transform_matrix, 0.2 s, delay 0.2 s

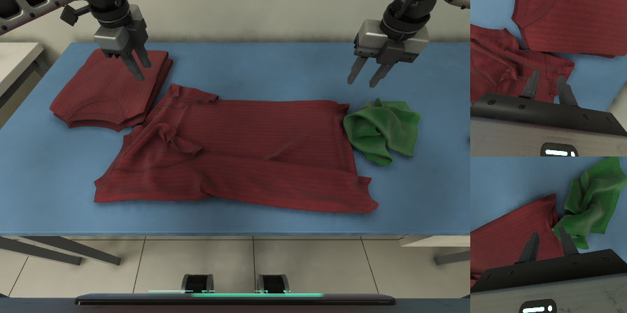R 543 -301 947, 13 -2 -99, -23 -97 -1, 40. L 583 230 946, 13 -3 -99, 97 -19 13, 36. Base. Head 0 56. Camera 111 0 1262, 56 0 -83, 0 -100 0
right matrix: 0.965 -0.228 0.128 0.543 -0.227 -0.974 -0.016 -0.301 0.129 -0.013 -0.992 0.947; gripper: 0.040
left matrix: 0.190 0.973 0.129 0.583 0.982 -0.187 -0.033 0.230 -0.008 0.133 -0.991 0.946; gripper: 0.036
base: 0.000 0.000 0.000
head: 0.001 0.979

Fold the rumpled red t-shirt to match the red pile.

right matrix: 0.966 -0.185 0.181 0.555 -0.185 -0.983 -0.018 -0.304 0.181 -0.016 -0.983 0.940
left matrix: 0.459 0.873 0.164 0.596 0.885 -0.465 -0.002 0.222 0.075 0.146 -0.986 0.937
